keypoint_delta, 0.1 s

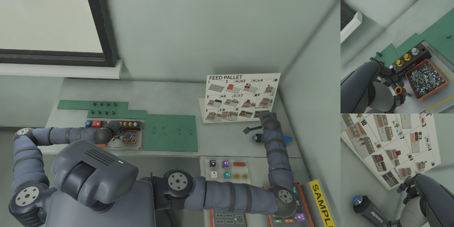R 540 905 524, 48 88 0, 0 0 100, 44, tips 15 6 124, 15 87 125, 6 44 74, -10 40 66, -21 39 59. L -238 999 505, 0 100 0, -1 0 -100, 12, tips 15 -33 124, 24 -59 125, 6 -61 125, -10 -43 56, -22 -42 51. Camera 1062, 4 84 55, 100 -5 0

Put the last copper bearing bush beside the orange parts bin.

R500500500500500495500500504t500500500i500500500m499500499r500500500l500500499 L500508498500500512500500488t501490497i498506498m500507497r500500500l501501501
